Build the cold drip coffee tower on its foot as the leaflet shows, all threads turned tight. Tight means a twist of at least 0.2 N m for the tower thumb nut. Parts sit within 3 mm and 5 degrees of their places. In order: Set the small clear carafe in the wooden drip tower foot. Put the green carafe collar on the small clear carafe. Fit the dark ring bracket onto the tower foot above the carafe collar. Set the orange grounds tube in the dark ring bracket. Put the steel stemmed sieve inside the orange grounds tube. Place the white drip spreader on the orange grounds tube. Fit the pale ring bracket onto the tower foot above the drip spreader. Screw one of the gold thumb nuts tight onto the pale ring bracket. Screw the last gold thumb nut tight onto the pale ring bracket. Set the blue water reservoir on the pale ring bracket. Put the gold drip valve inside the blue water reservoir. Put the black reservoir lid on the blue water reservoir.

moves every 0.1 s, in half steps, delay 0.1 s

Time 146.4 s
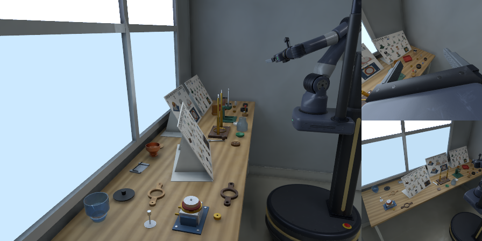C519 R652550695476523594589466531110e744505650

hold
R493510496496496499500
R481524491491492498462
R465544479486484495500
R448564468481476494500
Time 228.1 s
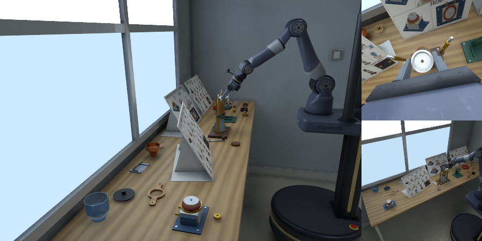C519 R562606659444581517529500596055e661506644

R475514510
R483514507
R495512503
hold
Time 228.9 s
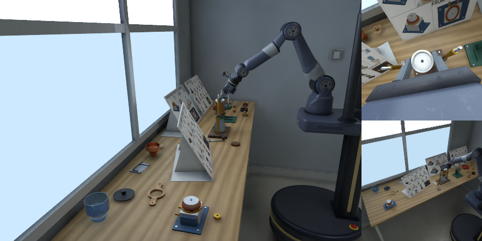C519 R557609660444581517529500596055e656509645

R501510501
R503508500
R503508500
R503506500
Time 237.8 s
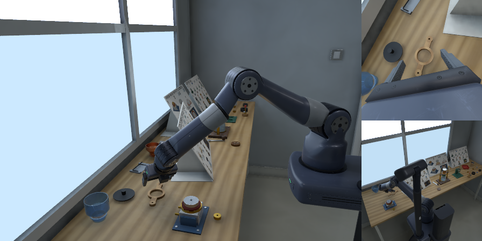C519 R469646484477577559593500537096e547547462

R501498501
hold
hold
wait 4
R499512507
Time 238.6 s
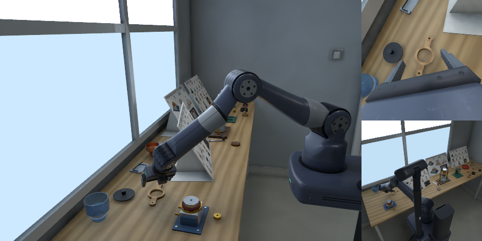C519 R468646484477577560593500537096e547547462

R498528514
R497544521
R497552524
R497550521
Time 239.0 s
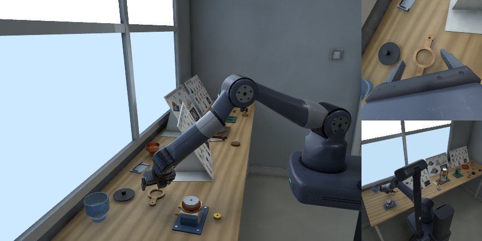C519 R467655488477577560593499537096e544554464

R497540519
R498530514
R498522511
hold
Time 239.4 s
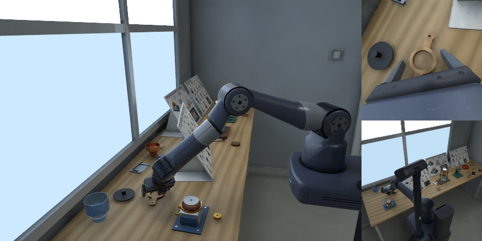C519 R466662491477577560593500537096e542559465

hold
hold
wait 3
R501498501501500501460
R501500501501500501460
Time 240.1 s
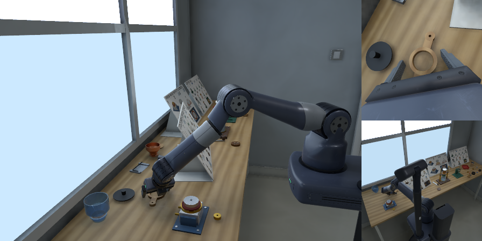C519 R466663491477577560593500537096e541560466

R504500501500500500460
R501498501499500501460
R501496501499500501460
R501498501500500500490
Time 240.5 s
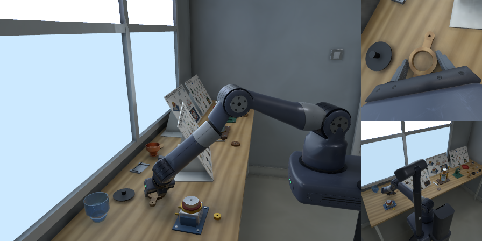C519 R466663492476576560593500537071e541560466

R501498501500500500490
R503498500500500500490
hold
R501498501
hold
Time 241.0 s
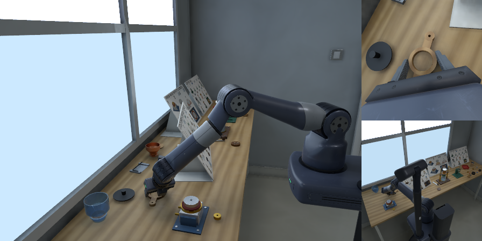C519 R466663491476576560593500537071e541560466

hold
hold
R503480500
R506458500
R524434494
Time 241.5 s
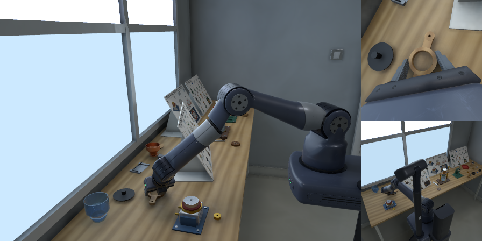C519 R466659491476576560593500537071e542557466

R542420489500502500500
R554410484
R560410484
R561408482499504499500
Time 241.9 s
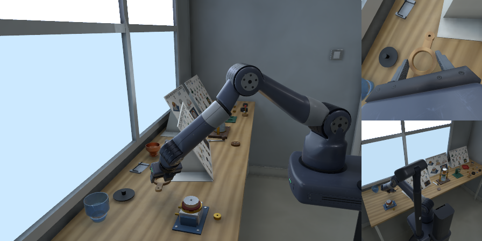C519 R475643489476576560593501536071e549543465

R563408483
R565410490
R567412500501504499500
R569414516
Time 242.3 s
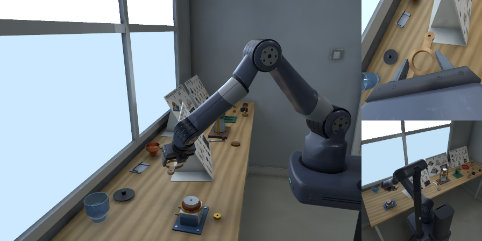C519 R490621486478577560594500534071e566520464

R572420534500504500500
R569430555
R564442570500504500500
R559456584
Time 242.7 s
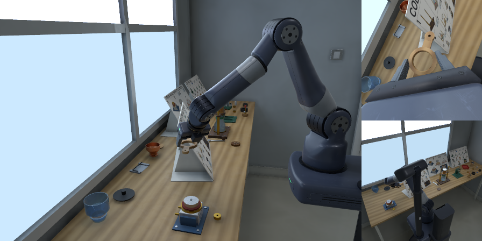C519 R504606497479577561595501532071e581507471

R554468593
R549478599501502499500
R544482601501504499500
R544482601
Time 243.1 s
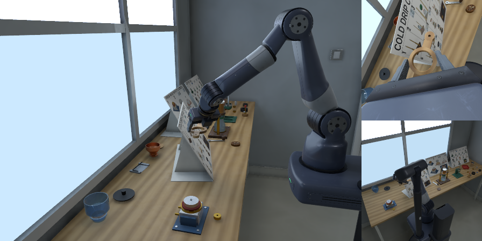C519 R514601515480577561595500531071e590503477

R544482601500502500500
R543482599
R544482601500502500500
R544482601500504500500
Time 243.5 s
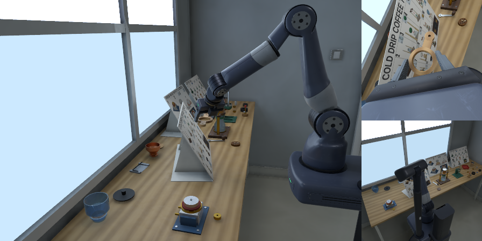C519 R523598537481577561595500530071e597500484

R544482601
R544482601
R544482601501502501500
R544482601501504501500
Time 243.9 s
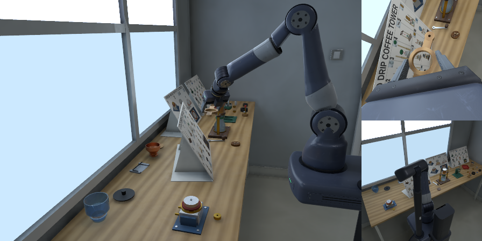C519 R532594560482577561596500528071e602499490

R543484599
R543484602501502499500
R543484599501502499500
R542484601500504500500
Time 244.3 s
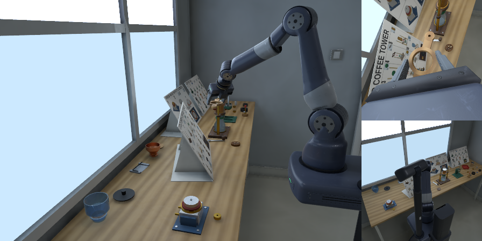C519 R541591582483577562596500527071e604500498

R539484601
R535486603
R530488604503502500500
R525490608
